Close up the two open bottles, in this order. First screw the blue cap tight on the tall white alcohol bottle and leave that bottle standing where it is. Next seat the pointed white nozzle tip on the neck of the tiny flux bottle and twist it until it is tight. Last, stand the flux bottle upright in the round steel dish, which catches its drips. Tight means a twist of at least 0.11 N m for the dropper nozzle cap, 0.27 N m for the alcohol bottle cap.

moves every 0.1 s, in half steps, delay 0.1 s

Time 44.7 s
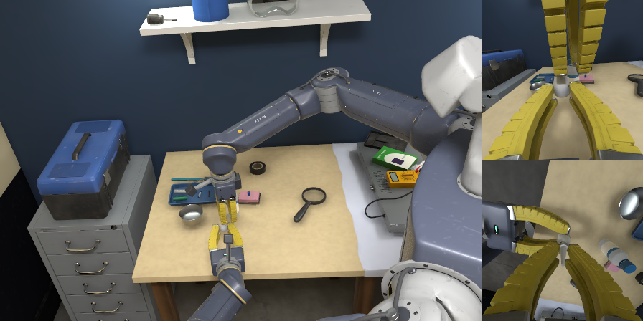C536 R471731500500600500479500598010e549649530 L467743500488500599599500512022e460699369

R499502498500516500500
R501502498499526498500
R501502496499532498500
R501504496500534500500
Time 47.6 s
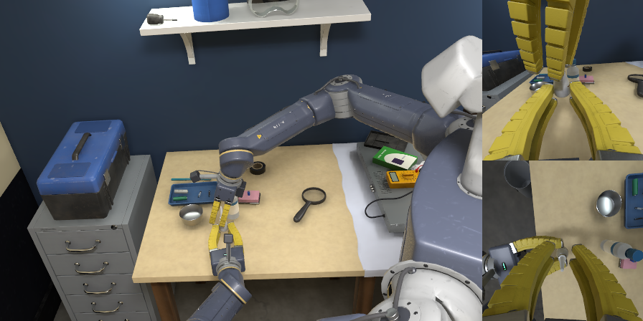C536 R465730500467594506516500599029e560657534 L467743500488500599599500512022e460699369

R496498499504488549500
R499500498503488547500
R502500499502492537500
R501498498500494523471
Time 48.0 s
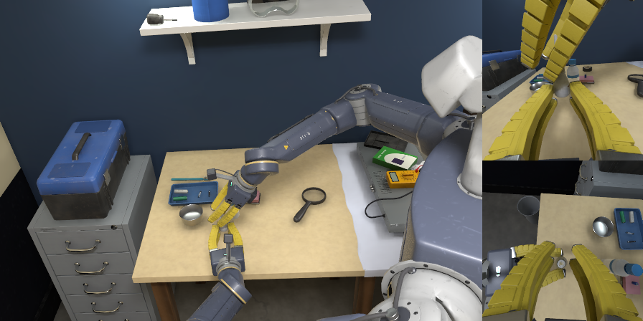C536 R464729500438578505508500600029e575667537 L467743500488500599599500512022e460699369

R500500500501496512500
hold
hold
R500500500
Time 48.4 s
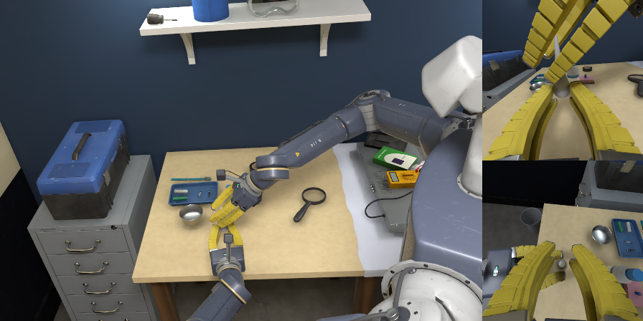C536 R464729500429571504505499600026e580671537 L467743500488500599599500512022e460699369

hold
hold
hold
hold
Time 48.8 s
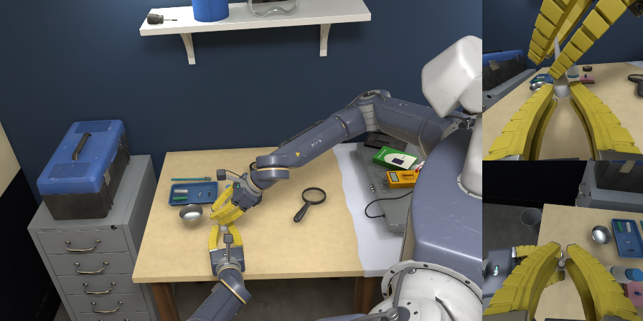C536 R464729500429571504505499600011e581671537 L467743500487500599599500513022e460699369

hold
L502498499500500500525
hold
hold
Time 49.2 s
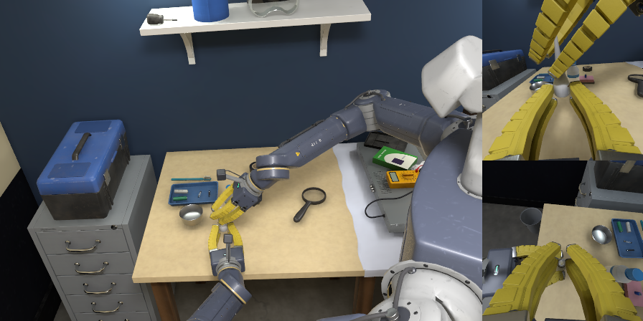C536 R464729500429571504505500600010e581671537 L467743500487500599599499513022e460699368

hold
hold
hold
hold
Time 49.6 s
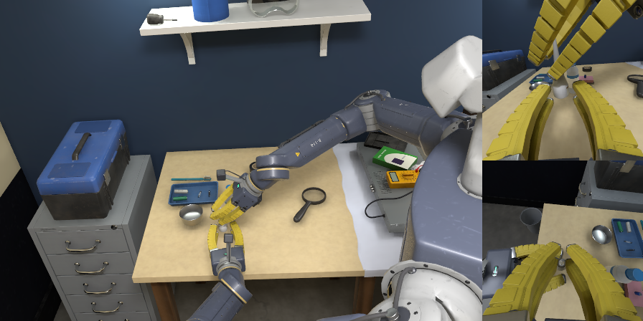C536 R464729500429571504505499600009e580671537 L467743500488500599599499512043e460699368

hold
L499502490
L502502472
L508498443
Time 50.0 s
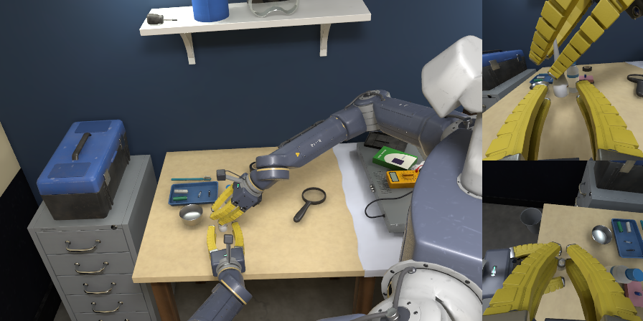C536 R464729500429571504505500600009e580671537 L467743499487500599599500513048e460699368

L514492413
R494500508500504500500 L515480394e465488402
R483504522499508498500 L514462392
R467508545499516498500 L512454411501502502500
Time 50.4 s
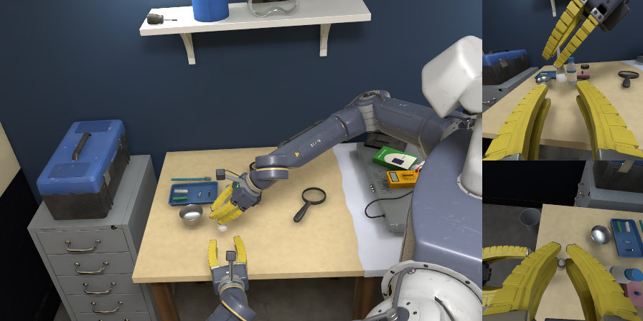C536 R463729501430571505507500600009e580671537 L470740480487500599599500513048e454699352

R447512570499526498500e459502489 L509462437
R432516589499532498500e447504482 L506476465
R425516599500536500500e437508477 L502490485
R425516601502538499500
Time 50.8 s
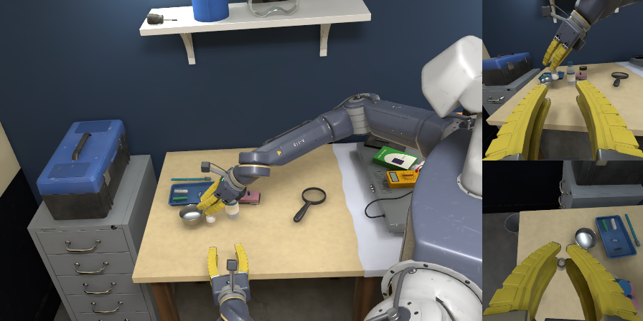C536 R451732517433572517525501597009e573671535 L471733468487501599599500513048e449694338

R425518599502538501500
R432522589502534501500
R446530572503528503500
R464532548503518503500
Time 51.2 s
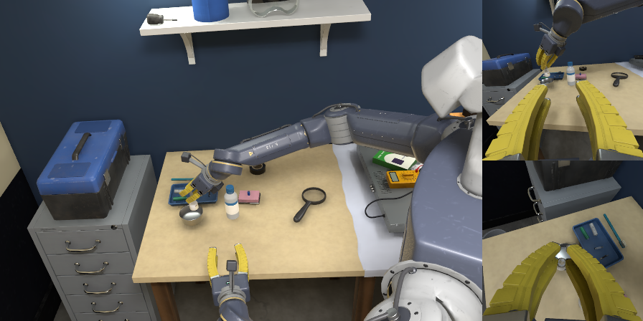C536 R437736536439572533548500588009e558674528 L471733468488500599599500512048e449694338

R484530523502510501500
R496520507
hold
R500502500
